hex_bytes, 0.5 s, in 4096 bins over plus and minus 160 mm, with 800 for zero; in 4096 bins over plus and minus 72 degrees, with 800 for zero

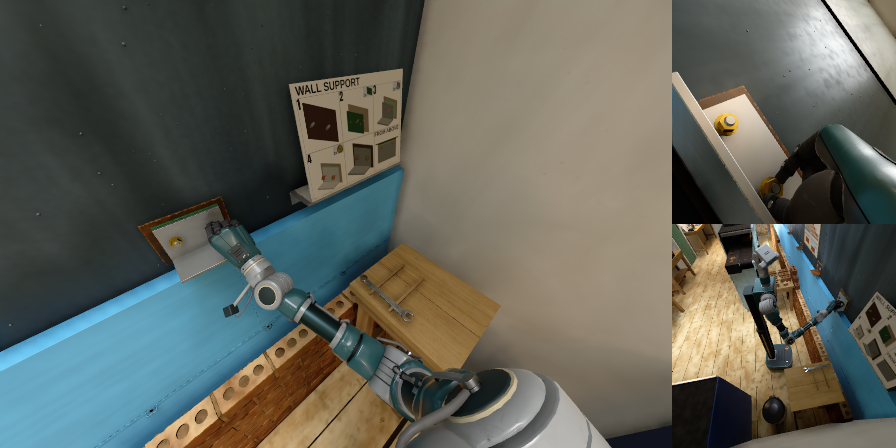R -303 385 441, -58 8 81, -34 -93 -16, 5, tips 21 32 124, 17 60 125, 7 45 63, -10 43 56, -22 42 51. Base. Head -32 40. Camera 1542, 0 64 76, 100 0 0

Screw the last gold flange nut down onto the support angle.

80680F8037F87FE613EE17EA6B18827DB918870800800800800800800800800800801800801800800
